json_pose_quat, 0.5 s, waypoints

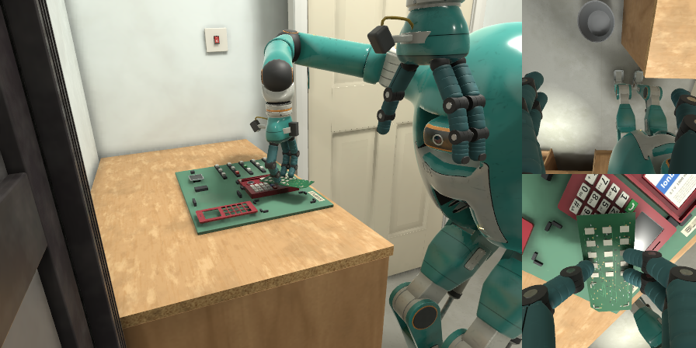R 452 -185 65, -2 -2 -100, -78 -63 3, 29, tips 0 -24 146, 12 22 147, -12 22 147. L 414 217 243, 0 0 -100, 0 -100 0, 126, tips 0 75 145, 12 -74 147, -12 -74 147. Base. Camera 735 570 354, -27 -90 -33, -95 31 -5
{"right": {"position": [0.452, -0.185, 0.065], "rotation": [0.012, 0.903, -0.429, -0.007], "gripper": 0.029, "thumb": [0.000, -0.024, 0.146], "index": [0.012, 0.022, 0.147], "middle": [-0.012, 0.022, 0.147]}, "left": {"position": [0.414, 0.217, 0.243], "rotation": [0.001, 1.000, 0.000, 0.000], "gripper": 0.126, "thumb": [0.000, 0.075, 0.145], "index": [0.012, -0.074, 0.147], "middle": [-0.012, -0.074, 0.147]}, "base": [0.000, 0.000, 0.000]}

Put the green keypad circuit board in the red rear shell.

{"right": {"position": [0.454, -0.220, 0.066], "rotation": [0.010, 0.713, -0.701, -0.012], "gripper": 0.015, "thumb": [0.000, -0.018, 0.144], "index": [0.012, 0.017, 0.146], "middle": [-0.012, 0.017, 0.145]}}
